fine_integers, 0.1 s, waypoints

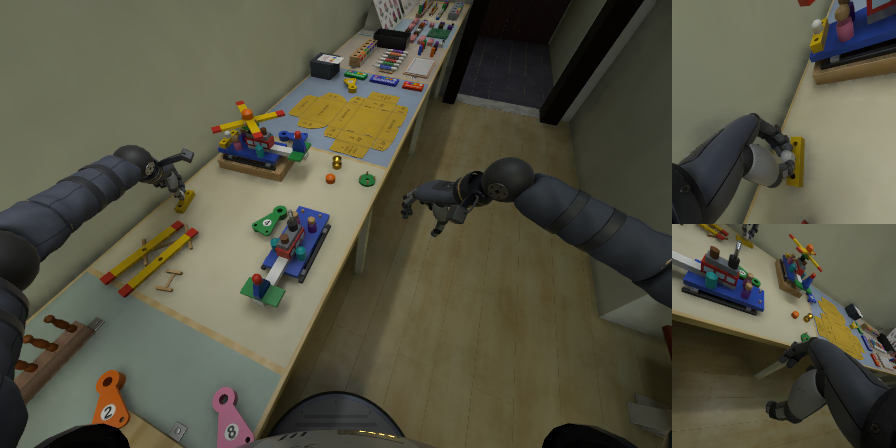R 529 -200 123, 0 0 -100, 75 66 0, 62, tips 15 8 124, 24 85 126, 6 85 126, -10 41 66, -21 40 59. L 701 463 47, 0 -1 -100, -92 -39 1, 11, tips 15 -34 123, 23 -60 125, 6 -59 124, -11 -43 56, -22 -42 51. Base. Head 0 52. Camera 126 0 623, 62 0 -78, 0 -100 0
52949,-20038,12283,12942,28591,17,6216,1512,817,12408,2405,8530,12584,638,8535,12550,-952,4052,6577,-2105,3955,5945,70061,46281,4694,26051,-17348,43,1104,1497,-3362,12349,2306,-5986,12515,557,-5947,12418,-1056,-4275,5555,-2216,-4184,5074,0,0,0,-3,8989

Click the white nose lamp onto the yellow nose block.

52945,-20029,12279,13023,28569,-2,6181,1528,789,12492,2403,8549,12584,635,8553,12553,-955,4051,6536,-2085,3957,5955,70086,46243,3646,26056,-17355,49,0,1598,-4671,11945,2219,-5333,12297,558,-5308,12185,-983,-4253,5570,-2134,-4077,5183,-16,0,-15,-18,8959
